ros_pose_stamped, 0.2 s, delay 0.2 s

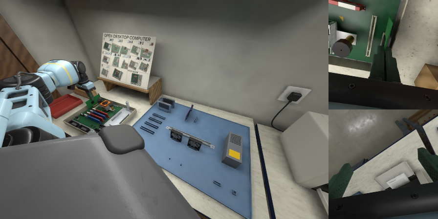R 331 -374 400, 0 0 -100, 0 100 0, 110. L 212 844 71, 0 0 -100, -41 91 0, 0. Base. Head 49 41. Camera 180 64 507, 49 56 -66, 75 -66 0
right_pose: {position: {x: 0.3310, y: -0.3736, z: 0.4002}, orientation: {x: 0.000, y: 1.000, z: 0.000, w: 0.001}}
right_gripper: {position: 0.1100}
left_pose: {position: {x: 0.2124, y: 0.8439, z: 0.0714}, orientation: {x: 0.209, y: -0.978, z: 0.002, w: 0.001}}
left_gripper: {position: 0.0005}
base: {forward: 0.0000, left: 0.0000, turn_left: 0.000}
head: {pan: 0.851, tilt: 0.721}

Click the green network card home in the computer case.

right_pose: {position: {x: 0.3309, y: -0.3739, z: 0.4001}, orientation: {x: 0.000, y: 1.000, z: 0.000, w: 0.001}}
left_pose: {position: {x: 0.2122, y: 0.8437, z: 0.0651}, orientation: {x: 0.209, y: -0.978, z: 0.002, w: 0.000}}
left_gripper: {position: 0.0002}
base: {forward: 0.0000, left: -0.0002, turn_left: 0.000}
head: {pan: 0.850, tilt: 0.721}
